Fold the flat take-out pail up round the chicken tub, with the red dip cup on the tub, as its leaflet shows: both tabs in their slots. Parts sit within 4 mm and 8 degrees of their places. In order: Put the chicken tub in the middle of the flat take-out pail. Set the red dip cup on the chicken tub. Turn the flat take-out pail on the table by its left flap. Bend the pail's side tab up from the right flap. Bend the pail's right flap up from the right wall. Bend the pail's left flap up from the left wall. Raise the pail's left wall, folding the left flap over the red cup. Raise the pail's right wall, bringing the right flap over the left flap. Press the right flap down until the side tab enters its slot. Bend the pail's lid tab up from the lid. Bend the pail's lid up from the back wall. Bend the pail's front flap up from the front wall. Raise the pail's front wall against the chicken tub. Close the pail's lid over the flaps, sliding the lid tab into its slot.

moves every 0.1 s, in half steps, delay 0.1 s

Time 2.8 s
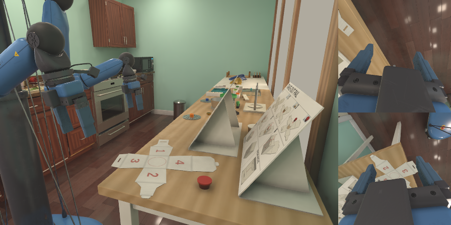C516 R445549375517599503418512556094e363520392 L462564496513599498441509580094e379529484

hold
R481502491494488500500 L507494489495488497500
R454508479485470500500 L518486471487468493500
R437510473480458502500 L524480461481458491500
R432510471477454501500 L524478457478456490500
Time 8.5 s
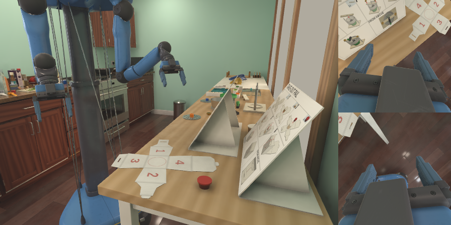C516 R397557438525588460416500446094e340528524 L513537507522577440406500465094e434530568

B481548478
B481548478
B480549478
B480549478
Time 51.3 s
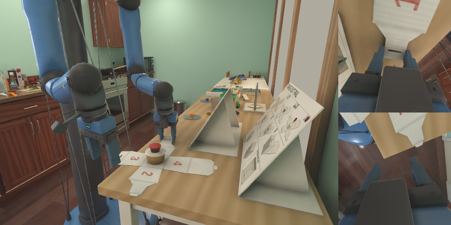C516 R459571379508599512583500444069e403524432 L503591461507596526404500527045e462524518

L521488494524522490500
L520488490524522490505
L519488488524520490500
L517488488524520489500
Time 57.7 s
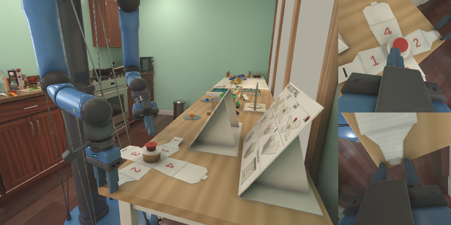C516 R458594379502600503583500444042e403524434 L488572429529567432408500461000e451524546

hold
R503504497499500498497
hold
R503502497499500498497
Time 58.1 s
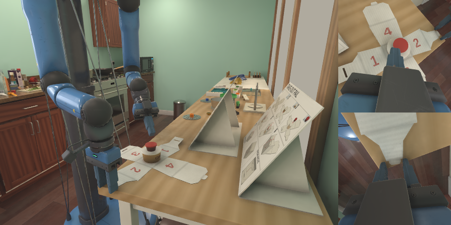C516 R458594379501600503582501443037e403524434 L488572429529567432408500461000e451524546

hold
R503504497499500498497
hold
R503502497499500498497
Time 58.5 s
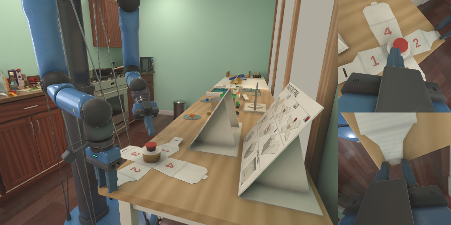C516 R458594379502600503582500443032e403524434 L488572429529567432408500461000e451524546

hold
R504504499499500498497
hold
R504502499499500498497
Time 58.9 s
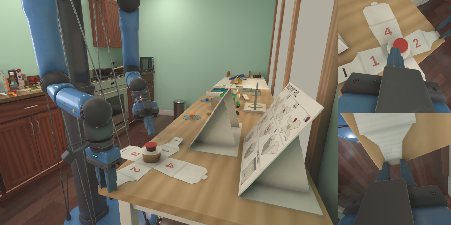C516 R458594379502600503582500443027e403524434 L488572429529567432408500461000e451524546

hold
R502504499500500500497
hold
hold
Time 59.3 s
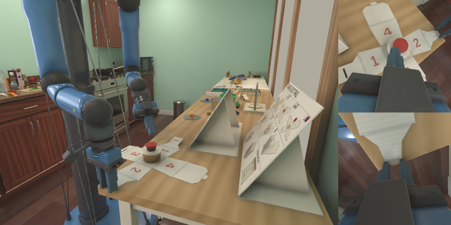C516 R459594379502600503582500443025e403524434 L488572429529567432408500461000e451524546

hold
R498500501484500509490
R498496501470500520490
R499494503465500523490
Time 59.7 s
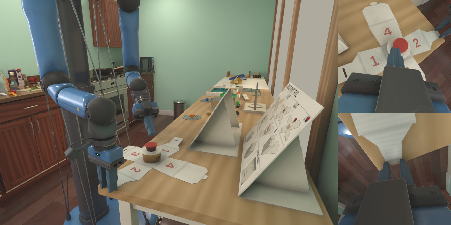C516 R459594379497600495582500443024e403524435 L488572429529567432408500461000e451524546

R501494502465500523500
R501494502467500523500
R501494502467500523500
R501494502465500523500
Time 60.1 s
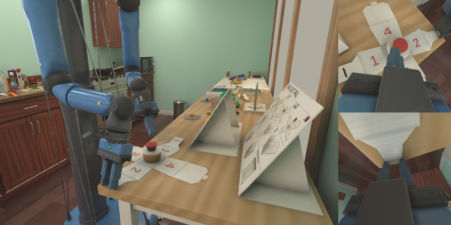C516 R459592379479593469583499444024e403524437 L488572429529567432408500461000e451524546

R501494502465500523500
R503496503467500523500
R503496503471500521518
R501496502481502514500
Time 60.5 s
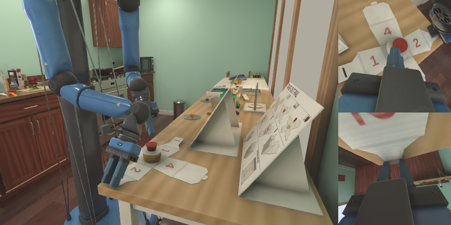C516 R459591380464576446583500444024e407524437 L488572429529567432408500461000e451524546

R501498502
hold
hold
hold
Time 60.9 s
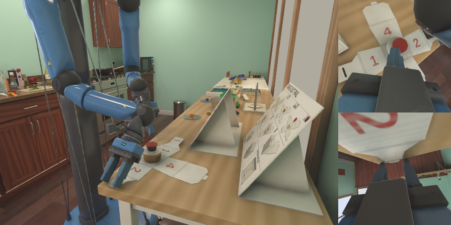C516 R460591380461572443582500443042e411523437 L488572429529567432408500461000e451524546

R500498500
R502488506503508495500
R503478510503520489500
R502486508504534480500
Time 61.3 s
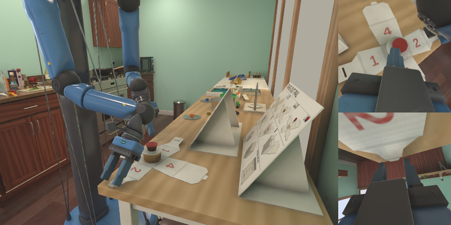C516 R460589381460574445579498439042e410523437 L488572429529567432408500461000e451524546

R499498504507546475497
R497504503508552472500
R497504503508552470500
R499504503508552472497
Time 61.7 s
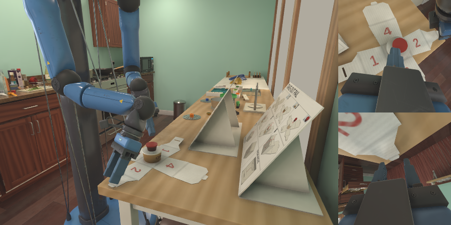C516 R460589382459584464552488415039e412523435 L488572429529567432408500461000e451524546

R499504503508552472500 L497498497
R501504504508552470500 L485486479
R501502504508552470500 L473480460
R503502501506552473500 L463504447
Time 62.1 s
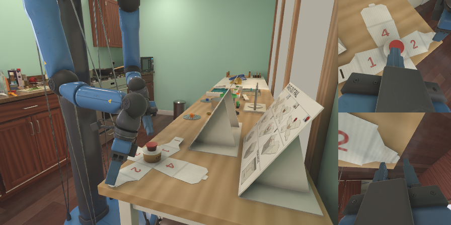C516 R460589383469594484511487401038e411523433 L486570426529567432408500461000e452524545

R504504499506550473497 L459534442
R504502499508550470500 L459548442
R504502501508552470500 L462552445500502500500
R504502501508552472500 L470562457
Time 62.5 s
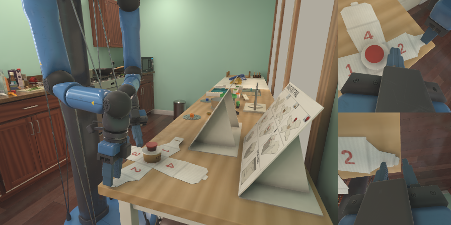C516 R461590383487599499469495405035e407524433 L477578413529567432408500461000e455525533

R504500499506548473500 L479568473
R503498501504530484500 L488544487
hold
R500500500 L501500502
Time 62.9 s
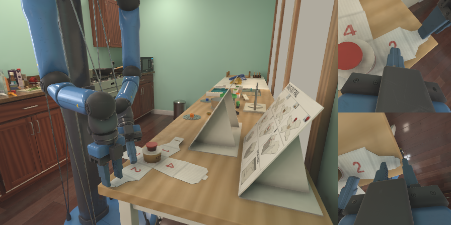C516 R461590383503600504443505418035e402524435 L473589407529567432408500461000e455525523

R500500500500498500500
R500500500
R500502500
R500508500 L500504500
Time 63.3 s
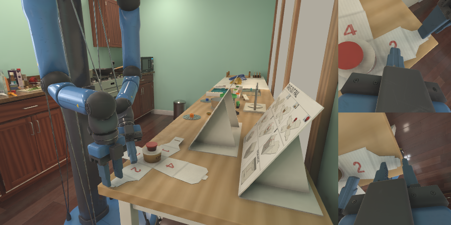C516 R461590383503600504444505418035e402524435 L473589408528567432408500461000e455525524

R500514500500498500500 L502510499497500499500
R500514500 L503512497
R502510499 L502510499
R503506503 L501506502
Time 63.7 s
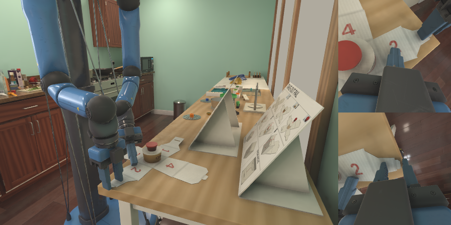C516 R461593383503600504444505417035e402524435 L474591407529566431408500462000e455524523

R504500507
R502496506
R503494503
R503494503 L501506502
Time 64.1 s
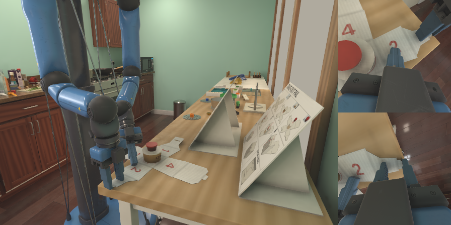C516 R462593384503600504444505417035e402524435 L474591407529566431408500462000e455524523

R503494503
R504496505
R506496506
R507498508
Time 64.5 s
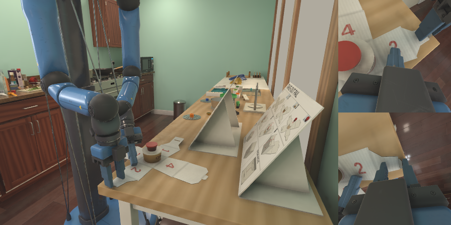C516 R463592384503600504444505417035e402524435 L474591407529566431408500462000e455524523

R507500510
R507502510
R507504508
R505508509
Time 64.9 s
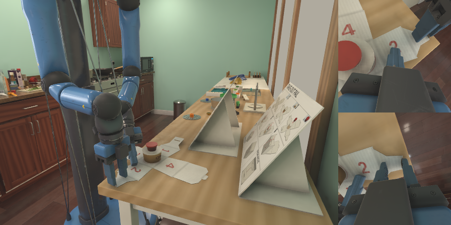C516 R464592387503600504444505417035e402524436 L474591407529566431408500462000e455524523

R504508507
hold
R500502500
hold
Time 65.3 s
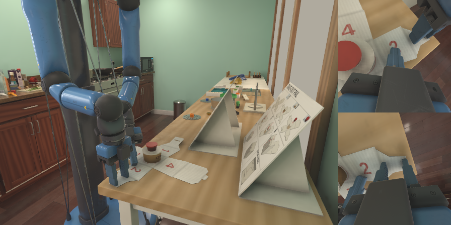C516 R465593388503600504444505417035e402524436 L474591407529566431408500462000e455524523

hold
R496496495
R495492491
R494494487
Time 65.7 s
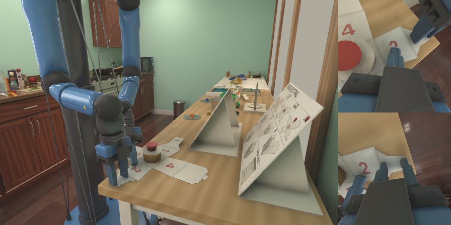C516 R464593387503600504444505417035e402524436 L474591407529566431408500462000e455524523

R492500488
R496506493
R500510500
R503506503
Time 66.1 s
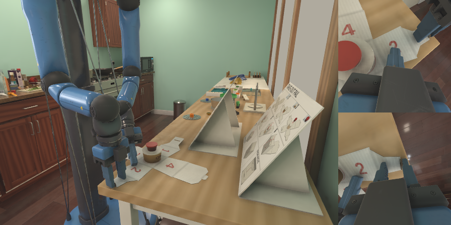C516 R463593385503600504444505417035e402524436 L474591407529566431408500462000e455524523

R504502505
R503496503
R501490502
R501484502
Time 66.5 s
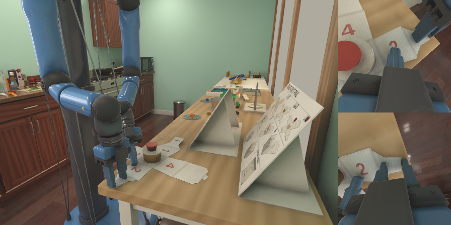C516 R464593386503600504444505417035e402524436 L474591407529566431408500462000e455524523

R503480503
R506476505
R507472508
R509470514
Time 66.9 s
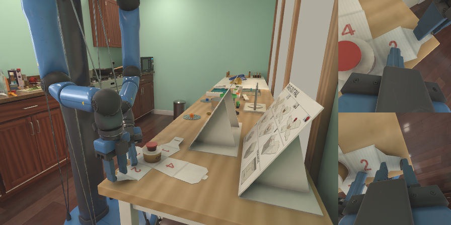C516 R464588387503600504444505417035e402524436 L474591407529566431408500462000e455524523

R509474514
R499496498
R490518480
R488534481
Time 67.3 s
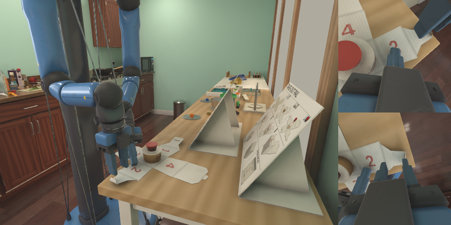C516 R465585388503600504444505417035e402524437 L474591407529566431408500462000e455524523

R492538488
R496524493
R499508498
hold
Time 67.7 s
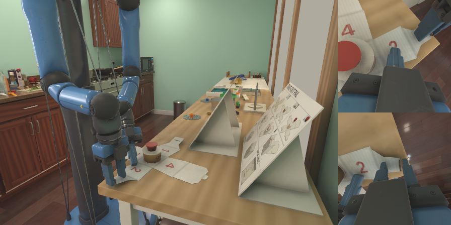C516 R463591385503600504444505417035e402524436 L474591407529566431408500462000e455524523

hold
R503502503
R506504505
R506494505
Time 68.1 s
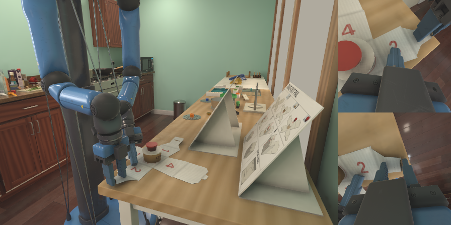C516 R464592386503600504444505417035e402524436 L474591407529566431408500462000e455524523

R506482505
R504476507
R507476510
R510474514
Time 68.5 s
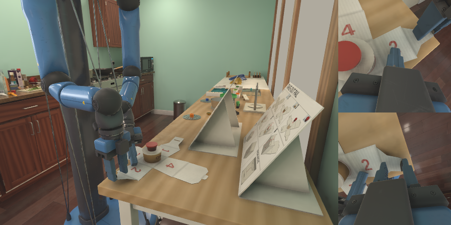C516 R465588387503600504444505417035e402524436 L474591407529566431408500462000e455524523

R512474519
R516476524498500501500
R521480529497500503500
R525490534493500504500
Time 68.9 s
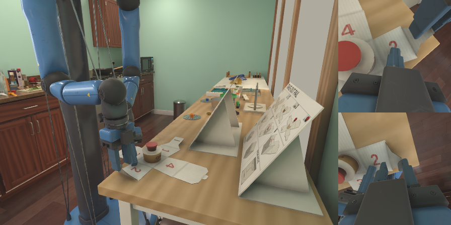C516 R468582392502600503444503417035e402525437 L474591407529566431408500462000e455524523

R525502534490500507500
R523506533488500508500
R521506529490500507500
R511504515495500504500
